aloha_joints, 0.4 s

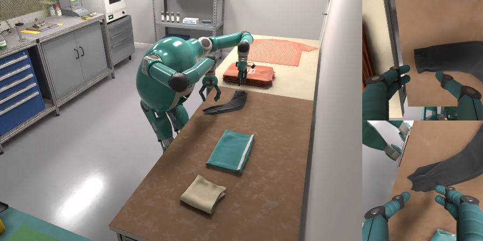R joints 109 48 -68 127 94 -93 58, 355 -43 913, 3 0 -100, 71 71 2, 51, tips 0 -35 146, 12 33 146, -12 33 147. L joints 71 88 -35 134 -83 96 -10, 368 276 913, 1 2 -100, 24 -97 -2, 50, tips 0 35 145, 12 -33 146, -12 -33 147. Torso joints 406. Base. Camera 1286 -1294 1738, -58 62 -53, 74 67 -3
[1.246, 1.533, -0.611, 2.339, -1.442, 1.680, -0.183, 0.40, 0.000, 0.035, 0.145, 0.012, -0.033, 0.146, -0.012, -0.033, 0.147, 1.906, 0.838, -1.190, 2.209, 1.647, -1.620, 1.008, 0.40, 0.000, -0.035, 0.146, 0.012, 0.033, 0.146, -0.012, 0.033, 0.147, 0.406, 0.000, 0.000, 0.000]

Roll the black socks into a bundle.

[1.231, 1.550, -0.605, 2.316, -1.428, 1.655, 0.001, 0.40, 0.000, 0.035, 0.145, 0.012, -0.033, 0.146, -0.012, -0.033, 0.147, 1.887, 0.853, -1.175, 2.203, 1.661, -1.627, 0.760, 0.40, 0.000, -0.036, 0.145, 0.012, 0.033, 0.146, -0.012, 0.033, 0.147, 0.406, 0.000, 0.000, 0.000]
